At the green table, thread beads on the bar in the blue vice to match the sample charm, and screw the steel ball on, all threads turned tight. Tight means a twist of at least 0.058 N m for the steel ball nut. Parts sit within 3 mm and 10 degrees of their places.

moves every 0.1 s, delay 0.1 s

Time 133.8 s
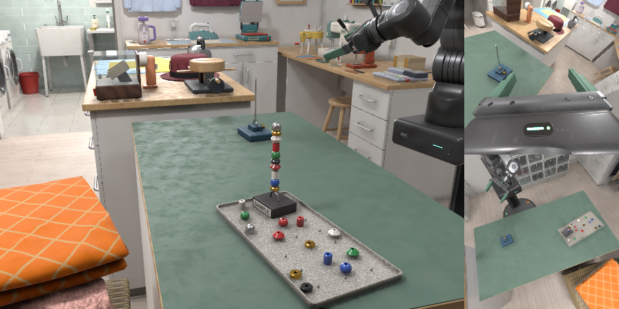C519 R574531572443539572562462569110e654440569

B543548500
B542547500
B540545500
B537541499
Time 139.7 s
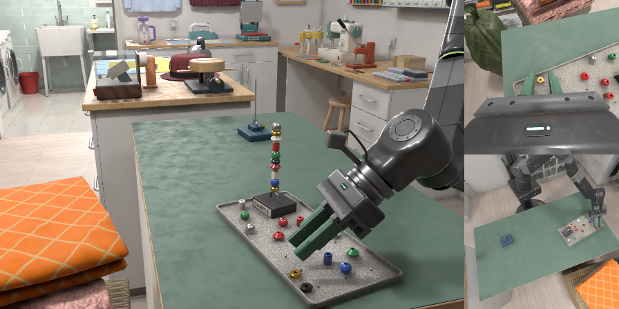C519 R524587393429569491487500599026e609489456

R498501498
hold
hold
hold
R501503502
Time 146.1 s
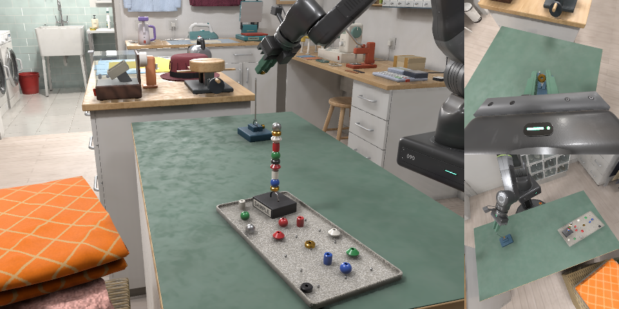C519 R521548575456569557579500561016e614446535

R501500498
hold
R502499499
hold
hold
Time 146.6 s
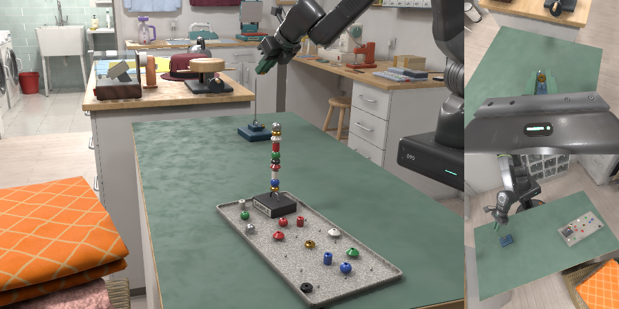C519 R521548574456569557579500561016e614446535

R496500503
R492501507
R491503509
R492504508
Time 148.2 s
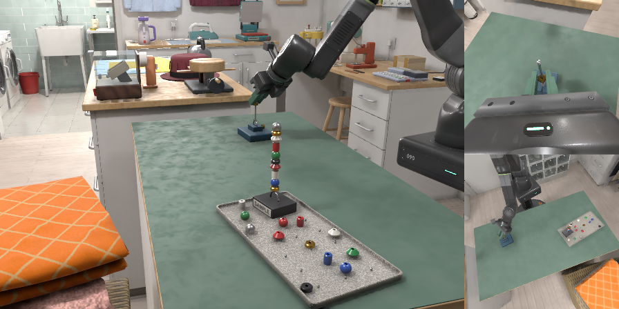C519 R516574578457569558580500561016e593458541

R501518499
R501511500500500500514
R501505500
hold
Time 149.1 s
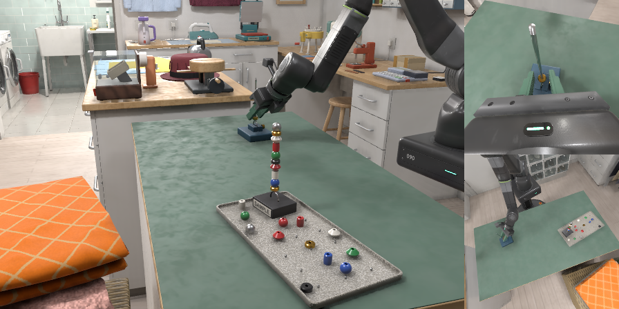C519 R516583578457569557579500561030e587464543

R514492481
R517490471500499501500
R515493460500496500500
R511497452500494500500
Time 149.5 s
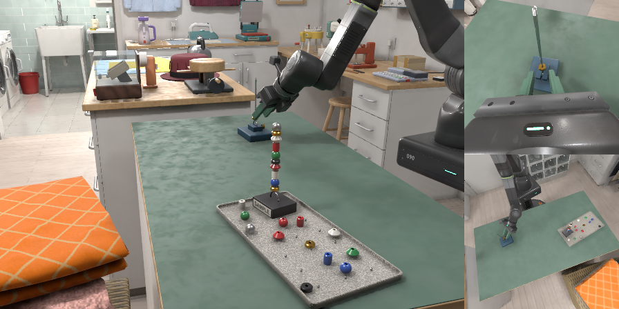C519 R521581572456569557579500561030e591460538

R508500448500493500500
R506500447500492500500
R506500447500492500500
R506501447499492499500
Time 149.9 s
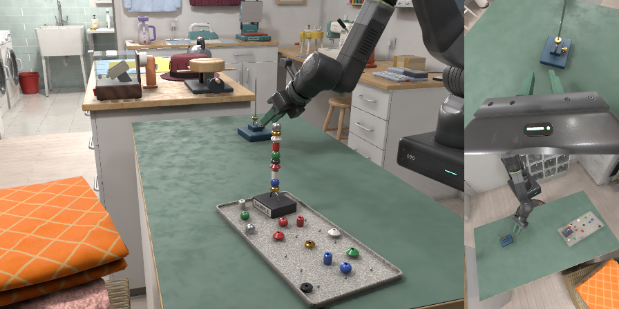C519 R525580551451569553573500568030e594458525

R506501447499492499500
R506501447500492500500
R506501447500491500500
R506501446499491500500
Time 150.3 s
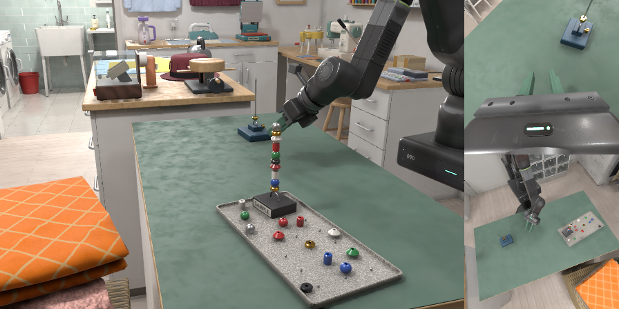C519 R528581524444569546563499577030e597458512

R506500447499492500500
R506500447500492500500
R506501447500492500500
R506501447500492499500
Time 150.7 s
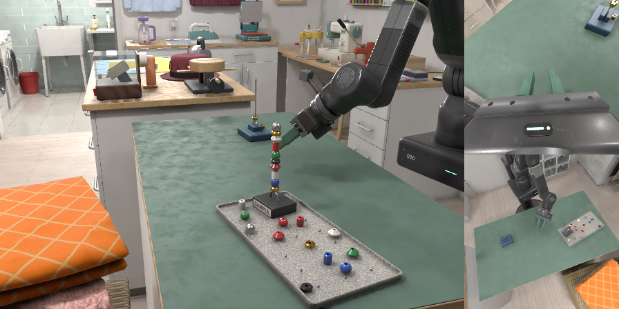C519 R530581501439570538553500585030e601460500

R506500447499492499500
R506500447499492500500
R506501447500491500500
R506501447500491500500
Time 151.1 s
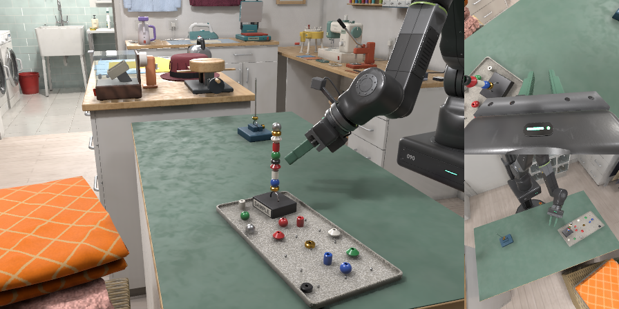C519 R533581480436570531544499590030e606462488

R507500447499492500500
R507501448499492500500
R506501448500492500500
R506501447500492500500
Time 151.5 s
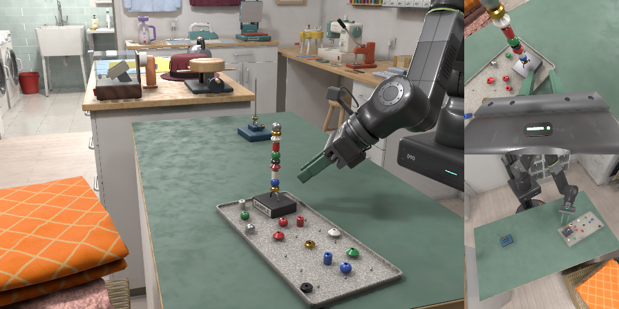C519 R536582456433570523532500595030e611466477

R506500447499491500500
R506500448499491500500
R506500448500492500500
R507501447500492499500
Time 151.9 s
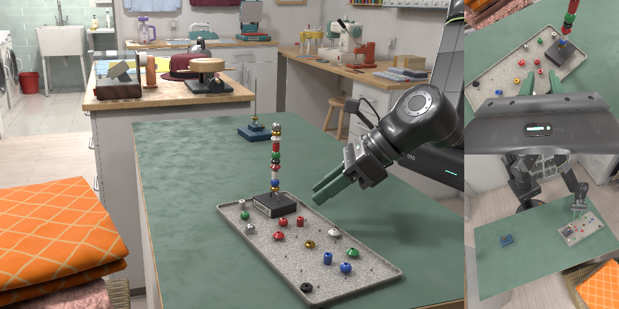C519 R539583429430570513518500598030e615472468

R507500447499491500500
R506500449499492500500
R505501456499493500500
R505502465499494500500
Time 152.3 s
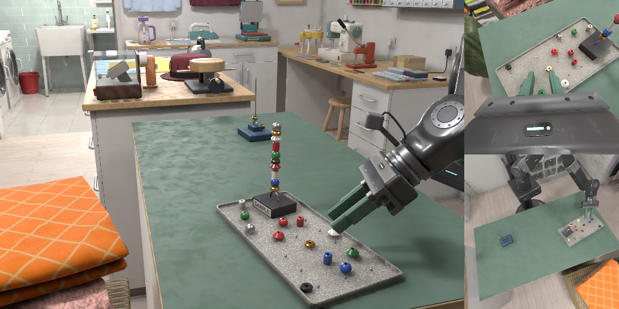C519 R542584406429571505506499600030e619479458

R503504480500496500500
R501507491500498500500
R500506497
R501504500
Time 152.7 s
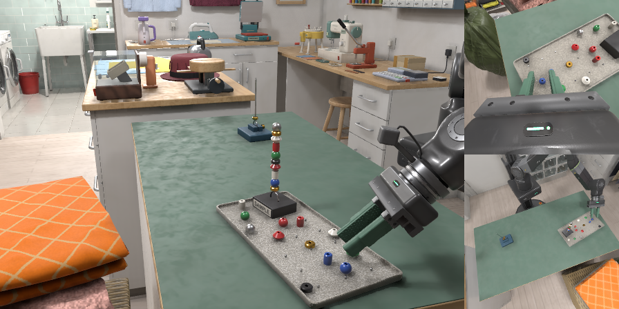C519 R543586395429571500500499600030e620484453

hold
hold
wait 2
R500499502
R499499503
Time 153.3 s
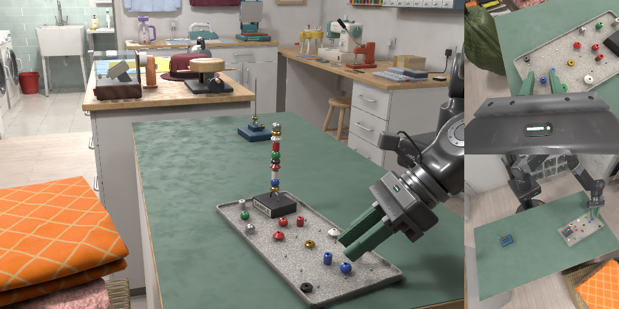C519 R543587395429571500500500600030e620485453

hold
hold
hold
R501503502
R500508502
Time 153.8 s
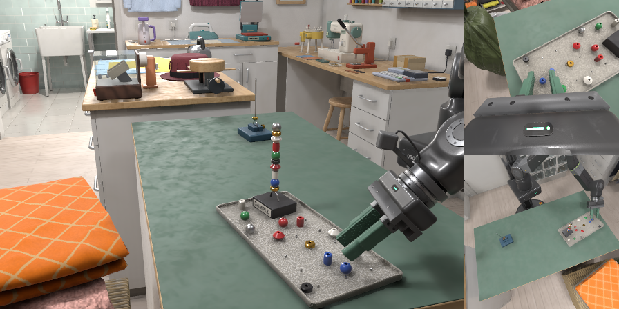C519 R543587395429571500500500600030e619485453

R500512501
R500514501
R501513501
R501509501
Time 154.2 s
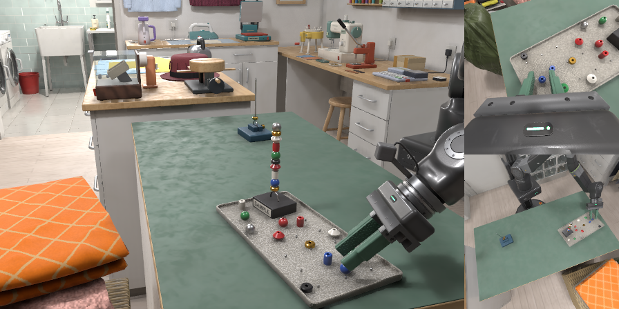C519 R543592395429571500500500600030e618488451

R500504501
hold
hold
R501499501500500500470
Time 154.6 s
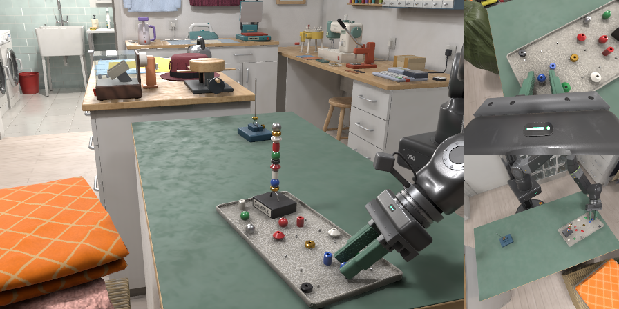C519 R543595395429571500500500600030e617490451

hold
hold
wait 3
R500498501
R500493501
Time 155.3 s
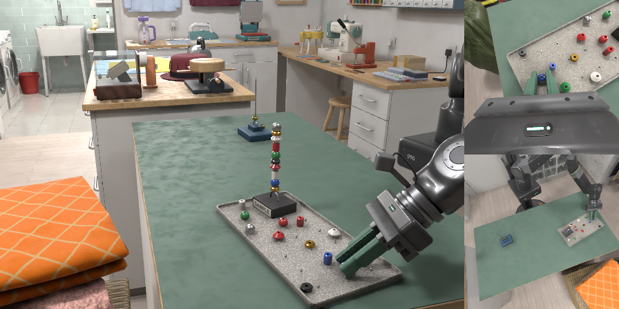C519 R543595395429571500500500600017e618490451

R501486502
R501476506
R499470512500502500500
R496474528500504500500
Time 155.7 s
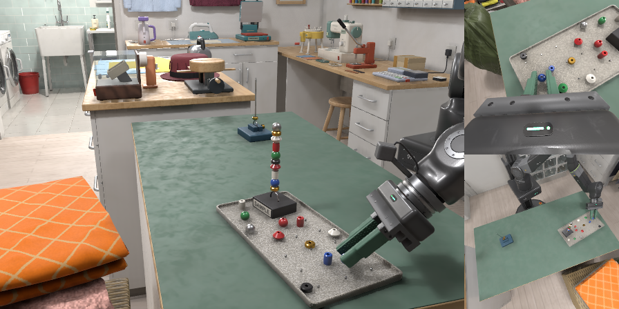C519 R543590396429571500500500600017e619486453

R495482545500507500500
R494486553500508500500
R494487555500508500500
R494488555500508500500
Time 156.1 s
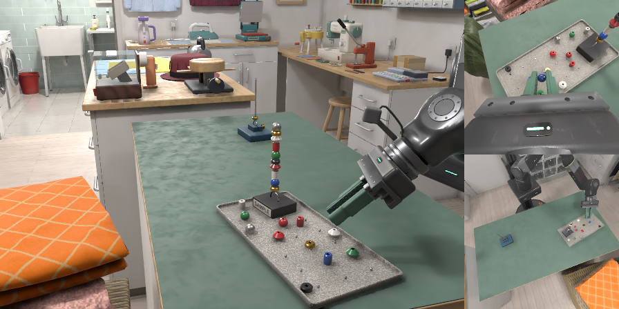C519 R541581413430571506508500600017e618475462

R494488555500508500500
R495488555500509500500
R495488555500509500500
R494488554501508500500
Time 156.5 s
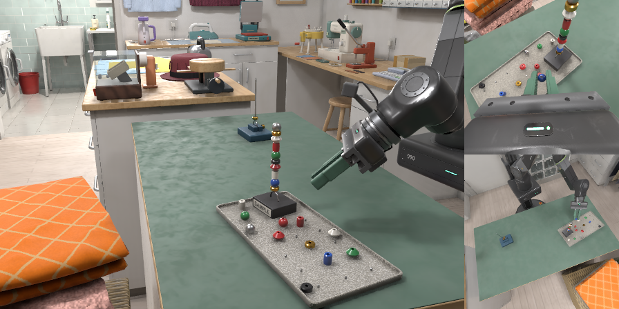C519 R538576436431571514521500598016e616466474

R494488554501508500500
R494488555500508500500
R495487555500508500500
R495487555500508500500
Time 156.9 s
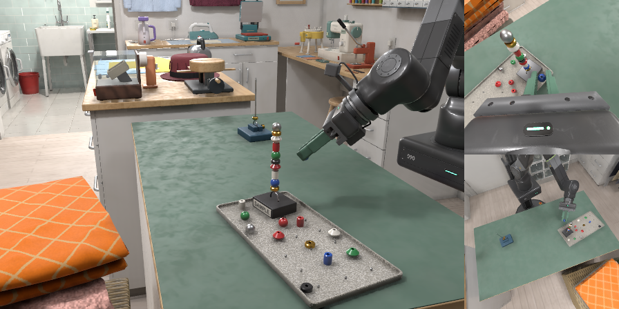C519 R535571460433571523532500595016e615458486

R495488554500509500500
R495488554501509500500
R495488554501508500500
R495488554500508501500
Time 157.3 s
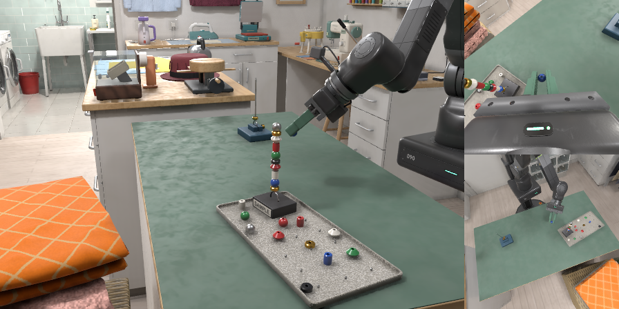C519 R532566484437571531544500590016e615453498

R495488554500508501500
R495487554500508500500
R495487554500508500500
R496488554501508500500
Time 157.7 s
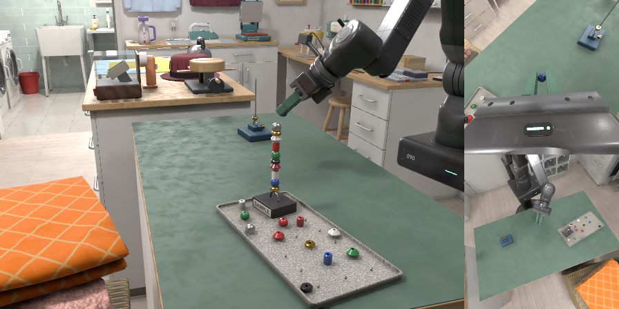C519 R529560508441571538554500584016e615449510

R496488553501508500500
R495488553501509500500
R495488554500509501500
R496488554500508501500
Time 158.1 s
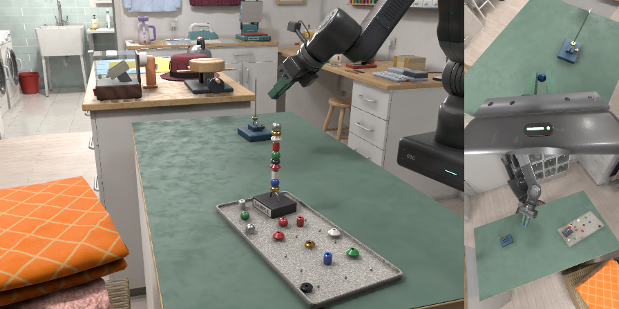C519 R526555531446571545564500577016e616446520

R496487553501508500500
R495487552501508500500
R495488551500508500500
R495490546500507500500
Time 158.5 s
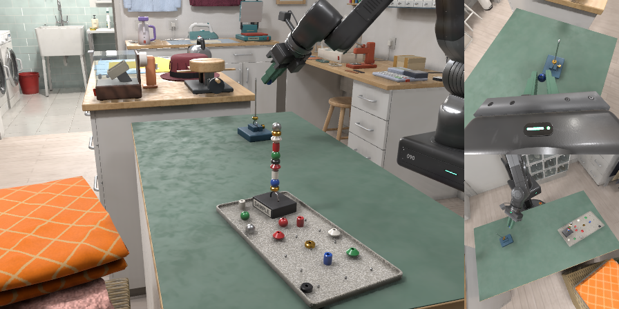C519 R524550555452571551573500568016e617445529

R495492538501506500500
R495496527
R494499517
R496500509
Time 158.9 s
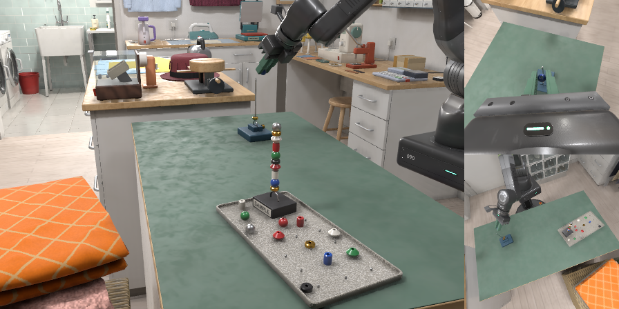C519 R521547572457571555578500562016e615446534

R498500503500501501500
hold
R500499500500500500500
hold
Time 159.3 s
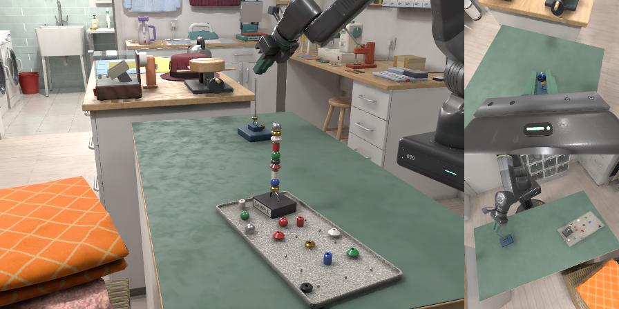C519 R519548575457571556579500561016e613447535

hold
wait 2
R502500498
hold
R502499498
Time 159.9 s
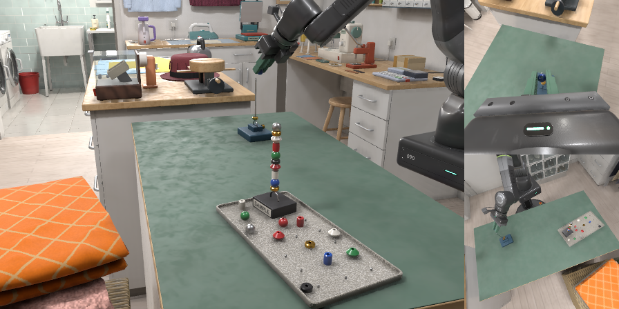C519 R519548575457571556579500561016e613447535

hold
hold
hold
R497500505
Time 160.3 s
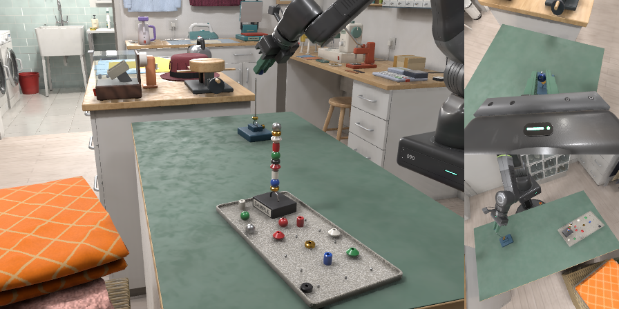C519 R520548574457571556579500561016e613447535

R493500509
R493502509
R496505507
R498506504
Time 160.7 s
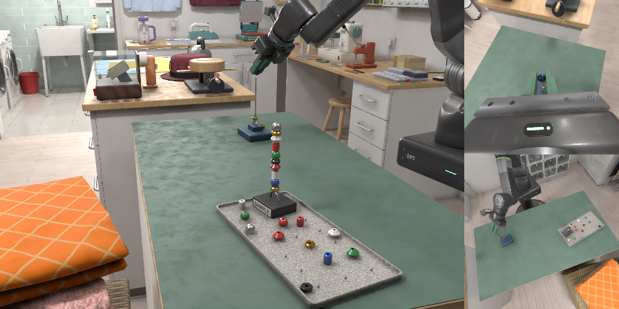C519 R517549577457571556579500561016e611448536

R500507500
R501510499
R501515499
R501525500
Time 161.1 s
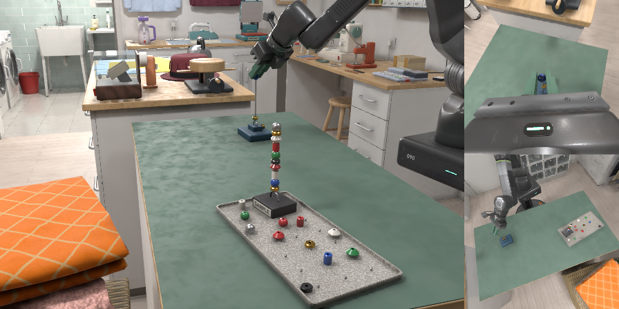C519 R516553578457571556579500561016e608449537

R501532500
R501537500
R501537500
R501534500
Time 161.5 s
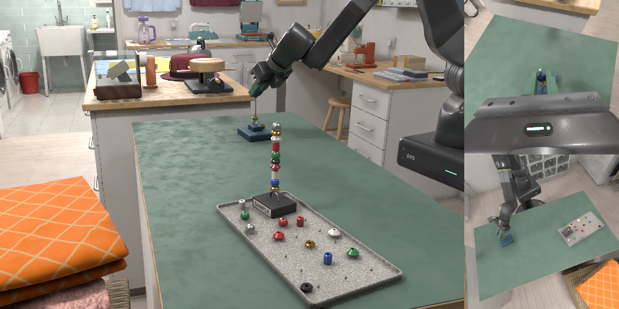C519 R517568578457571556579500561016e599454539

R501530500
R501522499
R501513499500500500510
hold
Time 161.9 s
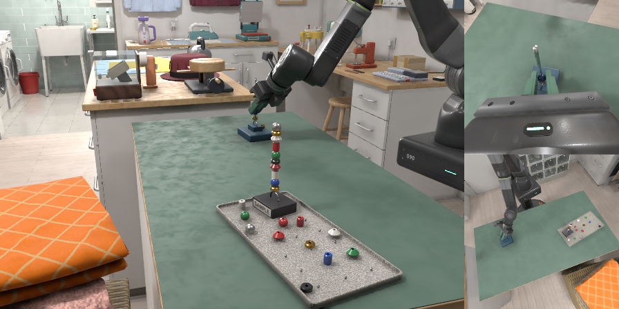C519 R516580578457571556579500561016e590461542

hold
R501499500
hold
hold
hold
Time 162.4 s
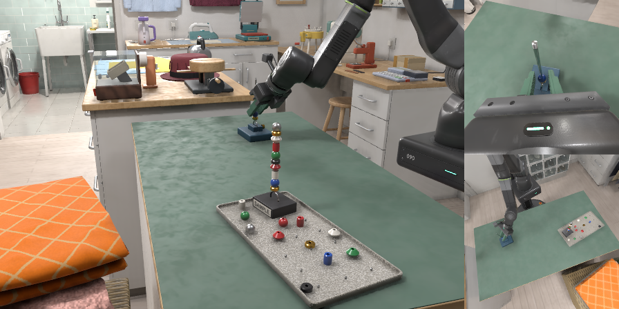C519 R516580578457571556579500561026e589462542

R505497495
R508495488500499500495
R511493479499498500500
R510492471499496500500
